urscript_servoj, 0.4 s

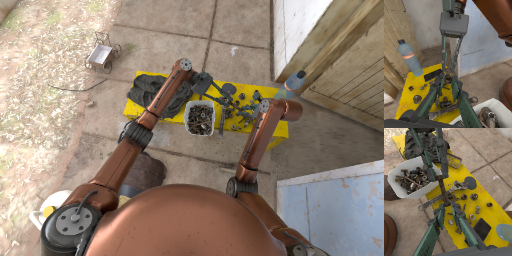R joints 42 -6 16 111 12 -111 113, 687 -186 613, 37 37 -85, 91 -35 24, 20. L joints 64 13 -15 64 87 -87 85, 715 -94 641, -23 -87 -43, -85 40 -36, 21. Torso joints 157. Camera 250 8 1421, 36 5 -93, 15 -99 0
servoj([0.7382, -0.1051, 0.2746, 1.9338, 0.2180, -1.9366, 1.9643]) # right
rq_move(218) # right
servoj([1.1091, 0.2301, -0.2579, 1.1159, 1.5245, -1.5105, 1.4872]) # left
rq_move(216) # left
set_torso([0.157])

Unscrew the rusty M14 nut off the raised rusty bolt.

servoj([0.7363, -0.1054, 0.2760, 1.9333, 0.2188, -1.9351, 1.9637]) # right
rq_move(254) # right
servoj([1.1080, 0.2290, -0.2501, 1.1153, 1.5160, -1.5146, 2.6126]) # left
rq_move(223) # left
